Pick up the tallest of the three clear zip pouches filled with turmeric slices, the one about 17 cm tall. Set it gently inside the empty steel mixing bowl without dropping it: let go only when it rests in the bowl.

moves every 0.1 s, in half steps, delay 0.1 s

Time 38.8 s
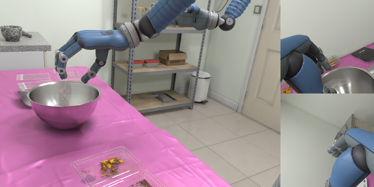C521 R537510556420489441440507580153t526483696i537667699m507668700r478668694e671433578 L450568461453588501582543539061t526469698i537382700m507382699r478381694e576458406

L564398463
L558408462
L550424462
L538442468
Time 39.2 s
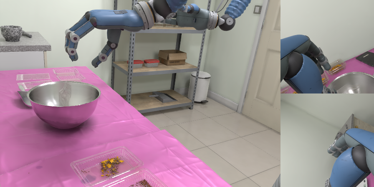C521 R537509556420489441440507580153t526483696i537667699m507668700r478668694e671433578 L462548455453588501581543539061t526469698i537382700m507382699r478381694e583439400

L526460476
L514478486
L508490494
hold
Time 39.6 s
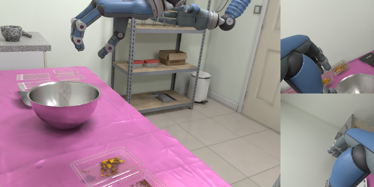C521 R537510556420489441440507580153t526483696i537667699m507668700r478668694e670433578 L467541450454589501582543539061t526469698i537382700m507382699r478381694e587431395

hold
L502496496
hold
hold
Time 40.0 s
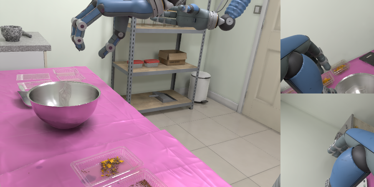C521 R537510556420489441440507580153t526483696i537667699m507668700r478668694e671433578 L467541450454589500582542539061t526469698i537382700m507382699r478381694e587431395

hold
hold
hold
hold
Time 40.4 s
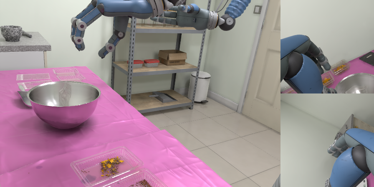C521 R537510556420489441441507580153t526483696i537667699m507668700r478668694e671432578 L467541450454589500582542539061t526469698i537382700m507382699r478381694e587431395

hold
